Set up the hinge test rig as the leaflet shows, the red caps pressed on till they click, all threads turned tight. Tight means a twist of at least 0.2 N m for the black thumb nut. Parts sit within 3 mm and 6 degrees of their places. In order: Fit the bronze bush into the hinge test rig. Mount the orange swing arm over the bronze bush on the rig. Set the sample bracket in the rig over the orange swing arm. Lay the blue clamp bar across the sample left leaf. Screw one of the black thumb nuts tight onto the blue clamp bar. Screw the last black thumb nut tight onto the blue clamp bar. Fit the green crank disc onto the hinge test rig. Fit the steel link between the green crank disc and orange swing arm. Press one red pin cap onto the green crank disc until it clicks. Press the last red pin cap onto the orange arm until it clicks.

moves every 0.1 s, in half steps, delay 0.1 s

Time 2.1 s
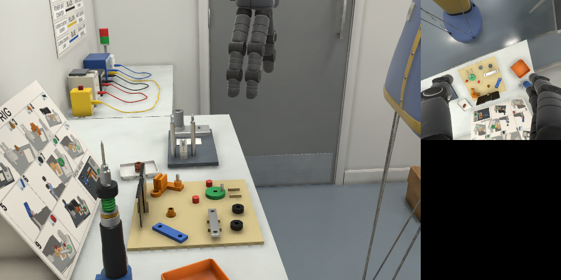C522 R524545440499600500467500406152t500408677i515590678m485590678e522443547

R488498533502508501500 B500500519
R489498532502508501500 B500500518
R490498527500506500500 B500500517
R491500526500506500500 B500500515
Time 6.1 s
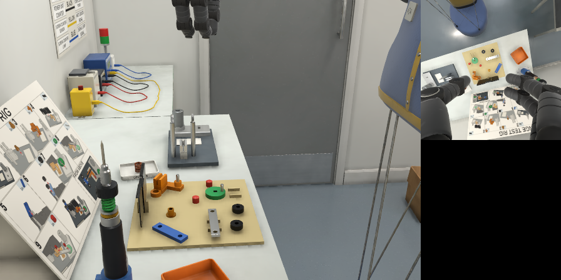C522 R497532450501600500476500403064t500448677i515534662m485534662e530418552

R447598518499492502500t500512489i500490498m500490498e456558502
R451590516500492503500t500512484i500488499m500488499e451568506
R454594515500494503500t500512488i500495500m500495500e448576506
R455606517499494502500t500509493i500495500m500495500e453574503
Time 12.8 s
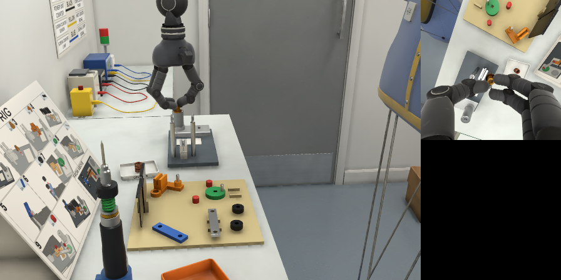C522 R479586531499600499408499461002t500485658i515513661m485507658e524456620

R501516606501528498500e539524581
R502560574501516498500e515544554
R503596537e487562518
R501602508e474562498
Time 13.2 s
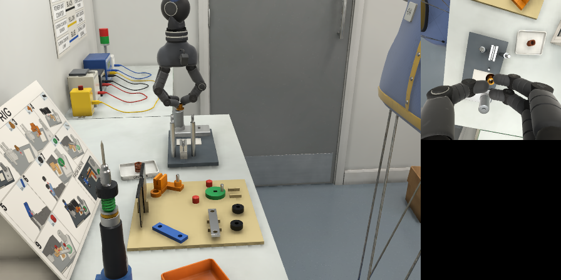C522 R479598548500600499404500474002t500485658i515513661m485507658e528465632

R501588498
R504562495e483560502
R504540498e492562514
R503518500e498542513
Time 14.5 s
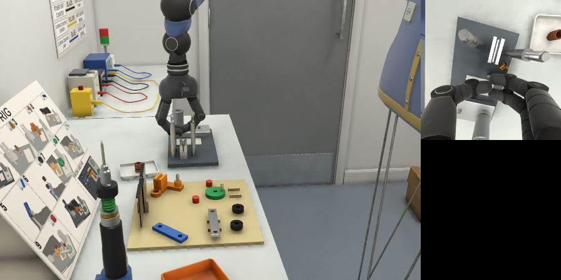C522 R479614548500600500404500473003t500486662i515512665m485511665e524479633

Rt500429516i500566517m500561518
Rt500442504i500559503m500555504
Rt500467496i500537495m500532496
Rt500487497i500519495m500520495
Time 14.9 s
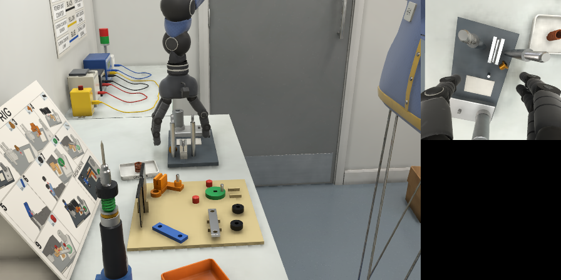C522 R479614548500600500404500473143t500415679i515582681m485579682e524479633

Rt500494498m500512496
Rt500496499m500507498
Rt500499499i500499499m500500499
R501482498t500509500i500490500m500490500
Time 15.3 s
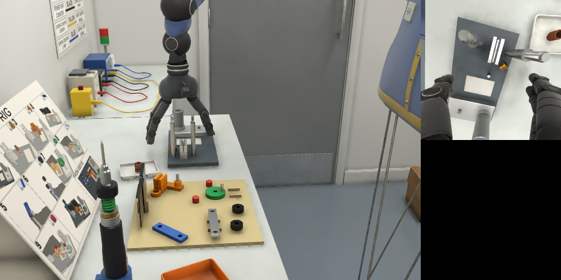C522 R479614548500600500404500473152t500409677i515590678m485590678e524479633

R501460498t500511500i500489500m500488500
R501432498t500511499i500489499m500489499
R501408496t500508499i500490499m500489499e518452506
R494400491500484497500t500506500i500489500m500489500e515440494
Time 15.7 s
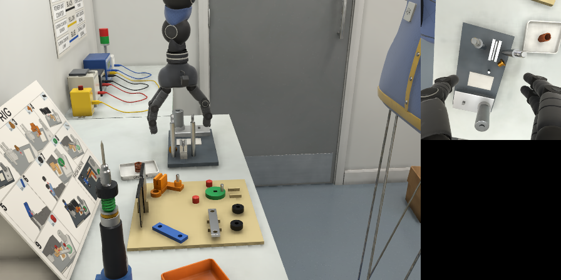C522 R479601548500600500404500473129t500423677i515575678m485574678e527471635

R489406484500464493500t500506500i500488500m500488500e507442480
R481414478502448491500t500506500i500487500m500487500e496446462
R475426474503438490500t500507500i500488500m500488500e486450445
R476478472503452490500t500508500i500488500m500488500e475480444
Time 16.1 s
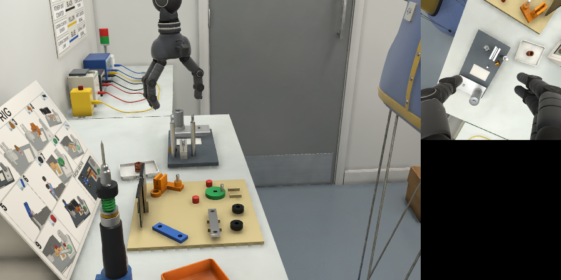C522 R475584545504600500416504446110t500429677i515562678m485561678e528461631

R482544477502478494500t500508500i500488500m500488500e465524457
R489588484t500509500i500488500m500488500e465554477
R496604495t500509500i500488500m500488500e470566490
R504598498t500510500i500488500m500488500e475564494
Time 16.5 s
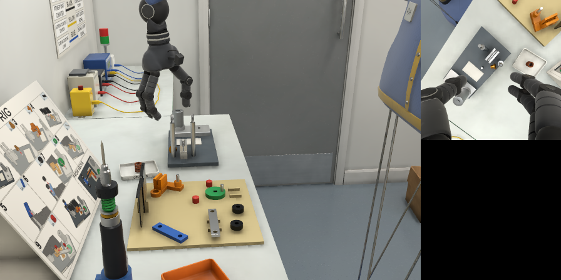C522 R472595541509600502427508433086t500439677i515548678m485547678e522463621

R506582499t500510500i500488500m500488500e481554496
R502560497t500510500i500488500m500488500e487542498
R502542497t500511500i500488500m500488500
R504522498t500512500i500488500m500488500
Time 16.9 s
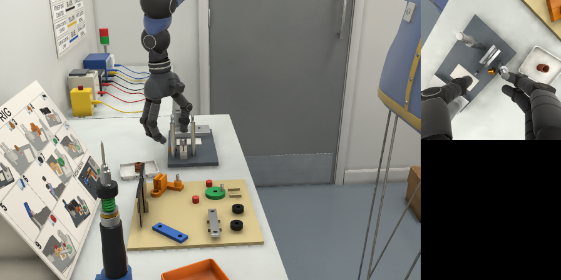C522 R472613541509600503426508433056t500453677i515532678m485531678e517475619

R503506500t500512500i500488500m500488500
Rt500513500i500495500m500495500
Rt500513500i500495500m500495500
Rt500513500i500497500m500498500
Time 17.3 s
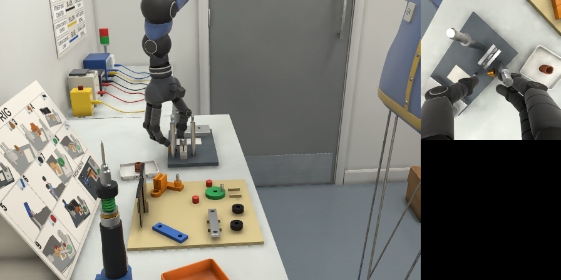C522 R472614541508600502426508433034t500466677i515523678m485522678e517476619

Rt500502499i500498500
Rt500503498i500495499m500496499
R501500498t500502500i500499500m500499500
R501504498t500506499i500498499m500498499
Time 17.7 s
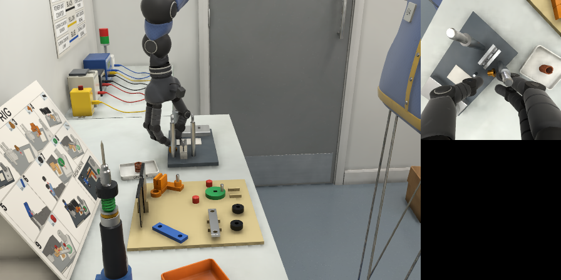C522 R472614541508600502426508433023t500473676i515519678m485519678e517476619

R501506498t500507499i500497499m500497499
R503508500t500508498i500495499m500495499
R503510500t500499501i500501501m500501501
R504508498t500498501i500503501m500504501
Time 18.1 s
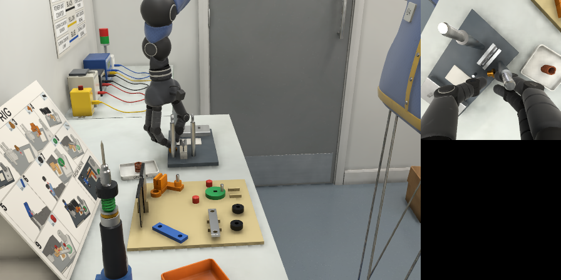C522 R472616541508600502426508433011t500481675i515516677m485516677e516477619

R502508497i500504501m500504501
R501508498
R501508498
R501506498
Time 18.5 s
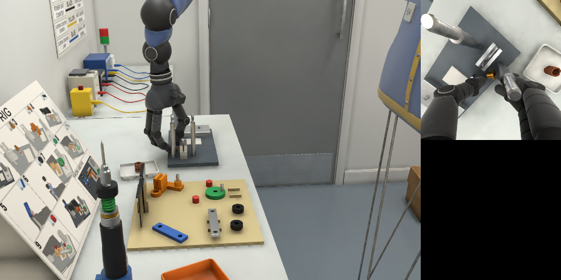C522 R472619541508600502426508433018t500479676i515519678m485519678e516479619

R501506498
R501504498
hold
hold
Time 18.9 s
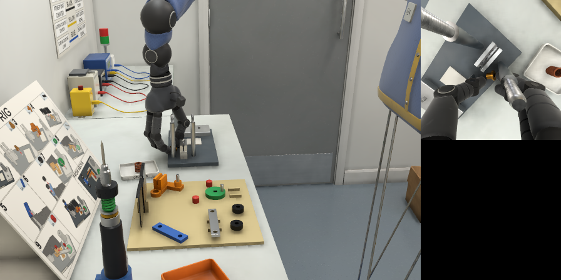C522 R472620541508600502426508433018t500479676i515519678m485519678e515480619

Rt500504500i500496500m500495500
hold
Ri500496500m500495500
Rt500504500i500496500m500495500
Ri500496500m500495500
Rt500499500i500501500m500495500
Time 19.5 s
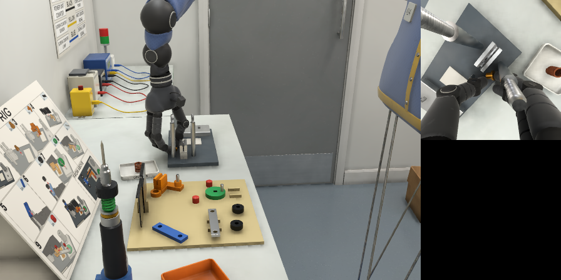C522 R472620541508600502426508433008t500483676i515515678m485513678e515480619

Ri500501500m500495500
Rt500501500i500499500m500499500
Rt500505499i500496499m500498499
Rt500507498i500494499m500498498
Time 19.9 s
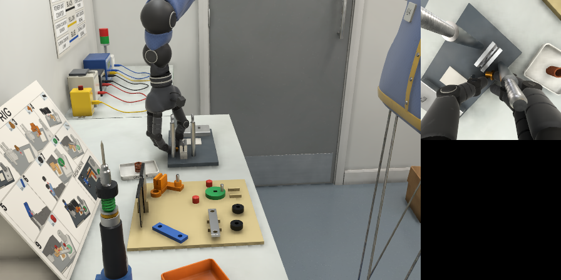C522 R472620541508600502426508433006t500483676i515515678m485509678e515480619

Rt500507498i500494498m500497498
hold
Rt500502500i500498500m500499500
Ri500498499m500499500
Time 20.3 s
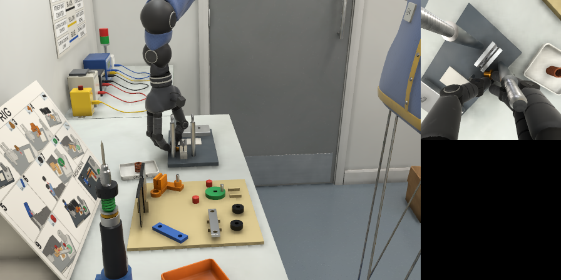C522 R472620541508600502426508433000t500490675i515510677m485506676e515480619

Ri500497499
Rt500502499m500498500
Ri500497499
R501496498t500503499
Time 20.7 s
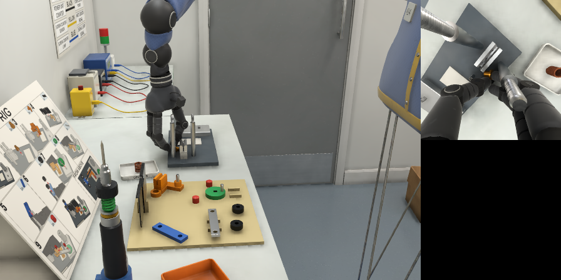C522 R472620541508600502426508433000t500489675i515510677m485506676e515480619

R494492501i500496499
R486488505
R473488512t500503499m500498499e500494497
R460492520t500503499i500498500e498496496
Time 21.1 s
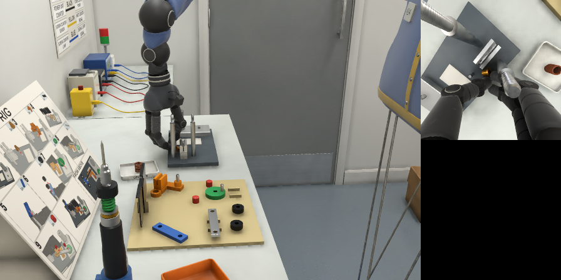C522 R469619542508600502426508433000t500491675i515507676m485505677e515479618

R449494525t500503499m500497499e496504495
R457496521t500503499e496506495
R481496508i500498499m500497499e496504495
R498496499t500503499
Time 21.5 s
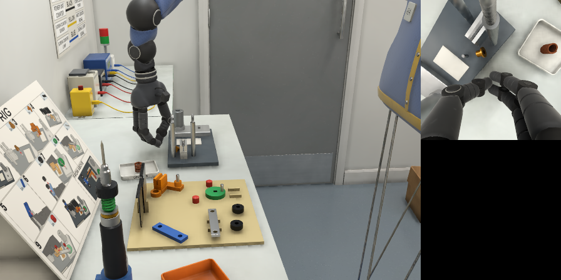C522 R460618547509600502426508433000t500492675i515506677m485505677e515479617

Ri500498499m500497499
R504496498t500501500i500500501m500499500
R505482496498506499500t500496501i500505501m500504501
R512468494496516499500t500484502i500517502m500518502
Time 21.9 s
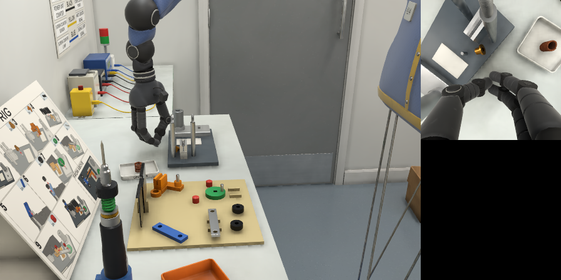C522 R460618547508600502426508433000t500491675i515506677m485505677e515478618

R528466486492532501500t500476502i500524501m500524501
R547472477489548502500t500476501i500524501m500524501e531516565
R555482473486552502500i500516500m500517500e531526563
R549494474489546502500m500510500e527528555
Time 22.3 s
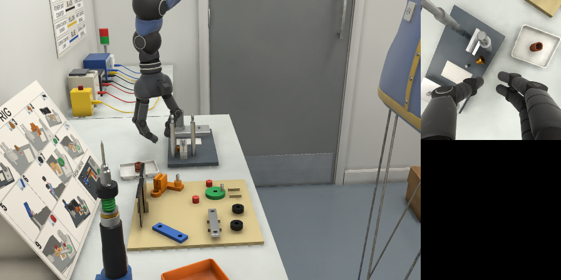C522 R466612544507600495412504452033t500470677i515527678m485526678e520479627

R536510482492530501500e517528535
R518522489494516501500
R506516495
R504504498
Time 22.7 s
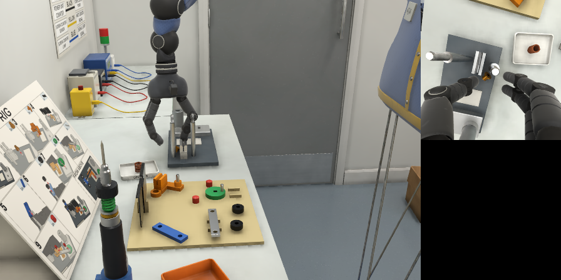C522 R473614540503599487403500475049t500463677i515535678m485535678e523484634

hold
hold
hold
hold
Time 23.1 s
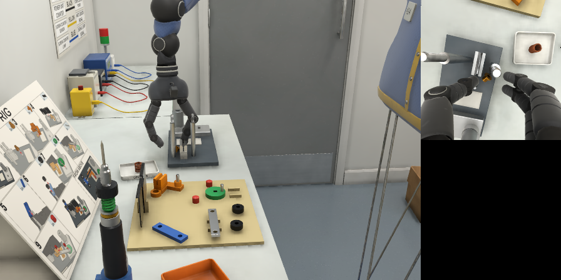C522 R473615540503599487403500475049t500463677i515535678m485536678e524485635

R501500498
R501504498
R502508497
R502508497
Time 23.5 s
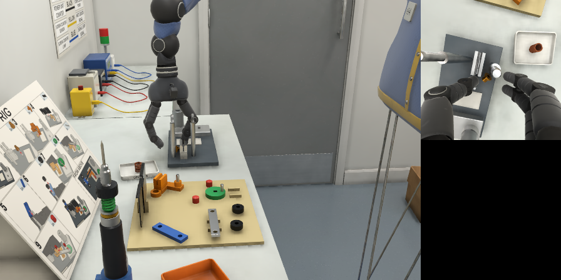C522 R473616540503599487403500475049t500463677i515535678m485536678e523485635

R501508498
R501508498
R501508498
R501508498
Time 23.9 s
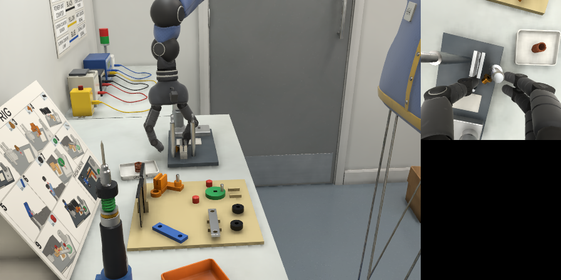C522 R473619540503599487403500475049t500463677i515535678m485536678e523487634

R501506498
R500504497
R498502496
R503498500
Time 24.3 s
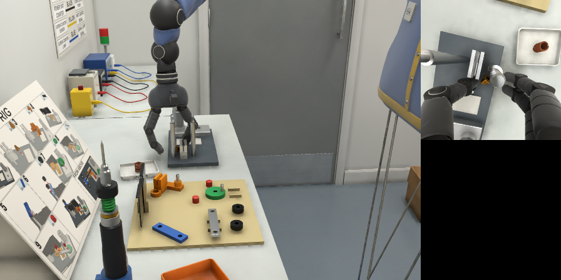C522 R473620540503599487403500475050t500462677i515535678m485536678e522488634

R504500498
hold
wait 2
Rt500501500
hold
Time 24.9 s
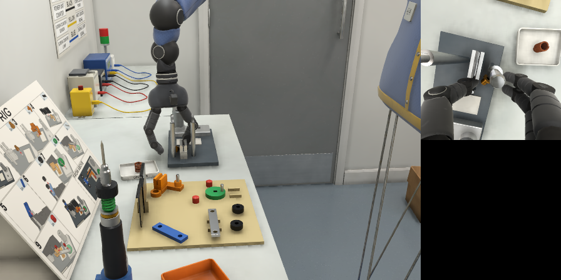C522 R473620540504599487403500475050t500463677i515535678m485536678e522488634

R501500498
R497498498
R495498496
R495498496
R492498497
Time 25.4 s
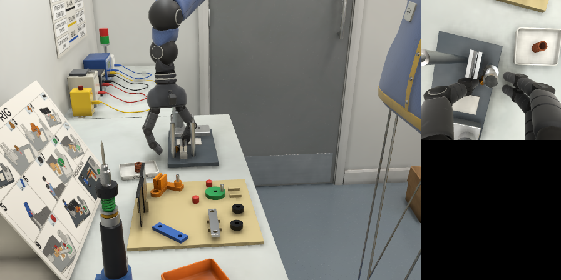C522 R472620539504599487403500475049t500463677i515535678m485536678e522488633

R492498497
R494498498
R494498498
R492498497
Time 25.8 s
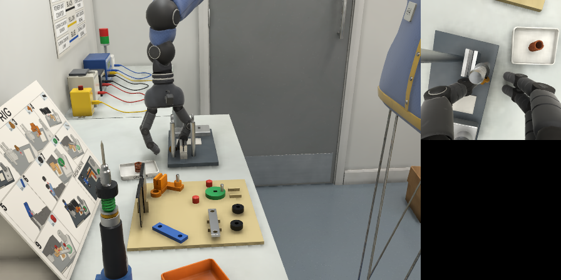C522 R470620539503599487403500475049t500463677i515535678m485536678e522489633

R492498497
R495498496
R495498496
hold
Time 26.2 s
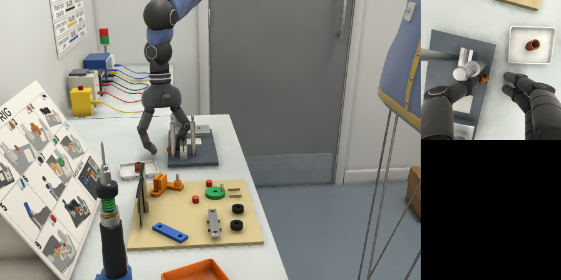C522 R468620539503599487403500475049t500463677i515535678m485536678e521489632

hold
hold
R501498498
R498498499
R497498500
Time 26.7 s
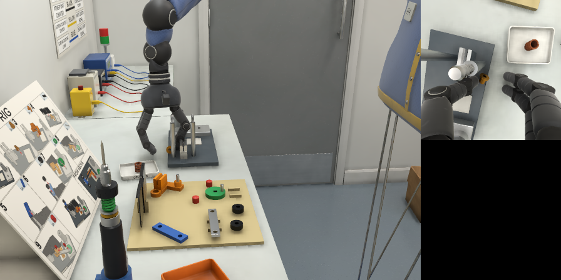C522 R468620539503599487403500475049t500463677i515535678m485536678e521489632

R497498500
R498498499
hold
R501498498
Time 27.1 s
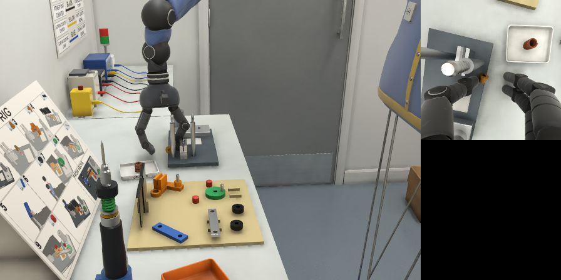C522 R467620539503599487403500475049t500463677i515535678m485536678e521489632

hold
hold
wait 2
R503486500
R504476501500500500500t500504500i500496500m500495500
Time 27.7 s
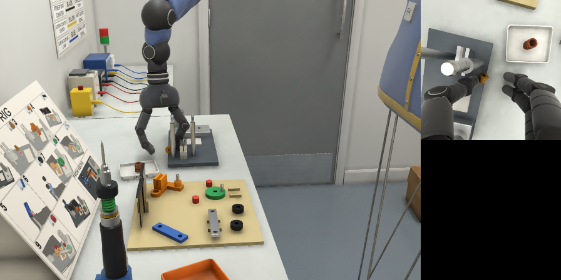C522 R467620539503599487403500475049t500463677i515535678m485536678e521489632

R506476499494500498500t500512500i500488500m500488500
R506482499488498496500t500512500i500488500m500487500
R506484502484496495500t500512500i500488500m500488500e521508533
R504486501479496494500t500503499i500498499m500497499e524514538
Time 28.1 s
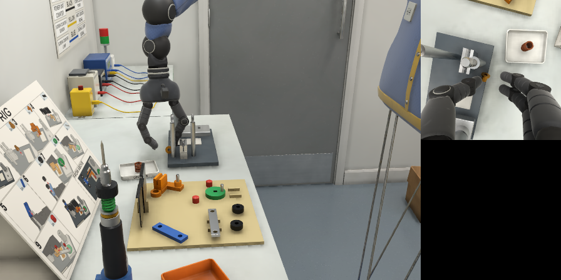C522 R468616540505598481403500474028t500474677i515525678m485525678e524488637

R506488502478496493500t500505498i500495498m500495498e526524542
R506490502473496492500t500501500i500499500m500499500e527530540
R506492502472496491500t500504500i500497500m500497500
R506494502472496491500t500505499i500496499m500496499
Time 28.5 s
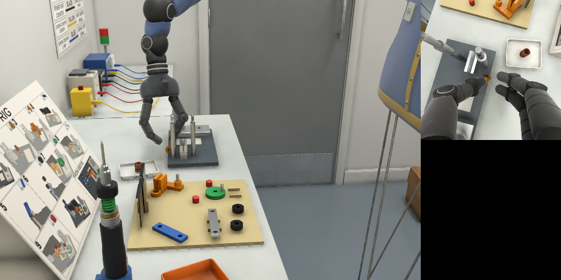C522 R469614540511593464404500471019t500479676i515521677m485520678e530493646

R506496502470496493500t500501501i500498501m500499501
R507498500469494492500t500501500i500499500m500499500
R508498503470494493500t500498501i500501501m500501501
R506500502473496492500
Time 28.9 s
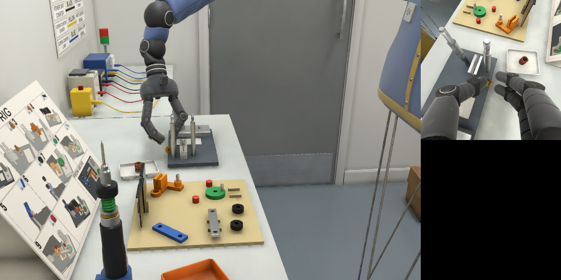C522 R470613540519582445406500467014t500481676i515518678m485518678e536501653

R507502500476496492500
R504504501478498493500
R504506501479498494500e507526508
R504506501484498495500
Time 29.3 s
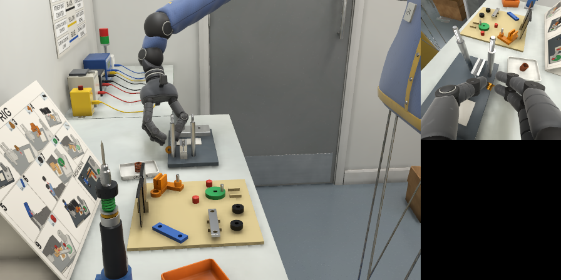C522 R471614540524570432406498465016t500480676i515519678m485519678e538508656

hold
R504500498497500500500
hold
hold
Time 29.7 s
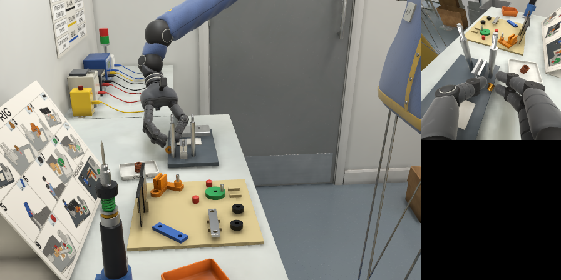C522 R471615540526566429407498464016t500480676i515519678m485519678e539509656

hold
R501498498
R501500498
R501504498
R503506500500502500500
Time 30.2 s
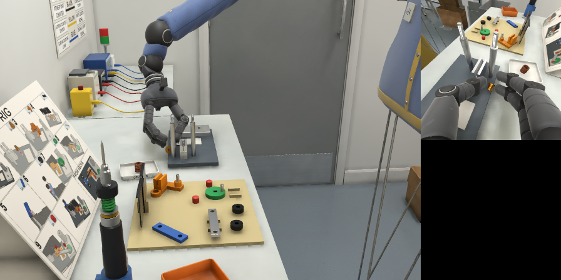C522 R471616540526565429407497464016t500480676i515519678m485519678e538510656

R503508500
R503508500
R501508498
R502510497
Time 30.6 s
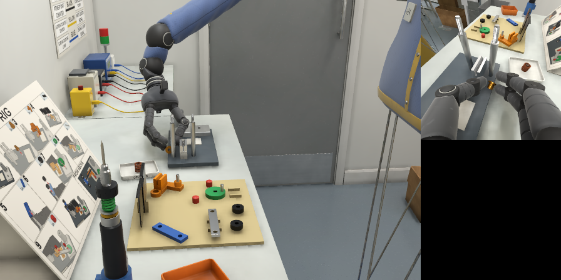C522 R471618541525565429406498465016t500480676i515519678m485519678e539511656

R502510497
R501508496
R501506496
R502502497
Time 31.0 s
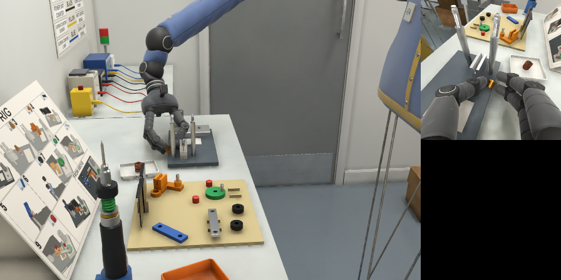C522 R471620540525565429406498465016t500480676i515519678m485519678e538512656

hold
R502498497
hold
hold
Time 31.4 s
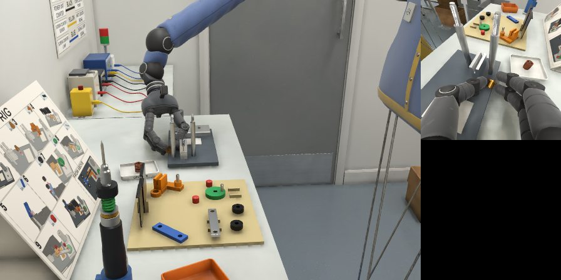C522 R471621540525565429406498465016t500480676i515519678m485519678e538513656

Rt500504500i500496500m500495500
hold
Rt500504500i500495500m500495500
Rt500504500i500495500m500495500
Rt500499500i500495500m500499500
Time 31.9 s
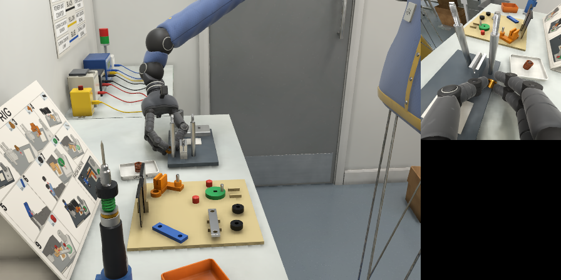C522 R471621540525565429406498465009t500484676i515515678m485515678e538513656

Rt500499500i500495500
Ri500495500
Rt500501500i500500499m500498499
Rt500505498i500499499m500495498
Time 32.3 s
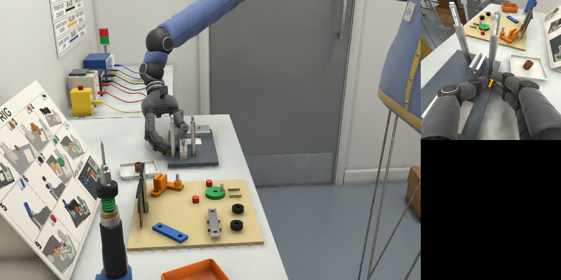C522 R471621540525565429406498465006t500483677i515510678m485515679e538513656

Rt500507497i500498498m500493497
Rt500508497i500496499
Rm500493498
Rm500492497
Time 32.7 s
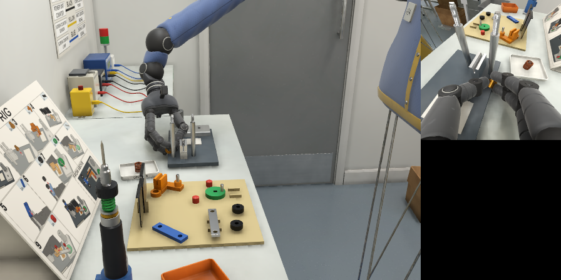C522 R471621540525565429406498465002t500486676i515508677m485514678e538513656

hold
hold
R501492498
R499488502
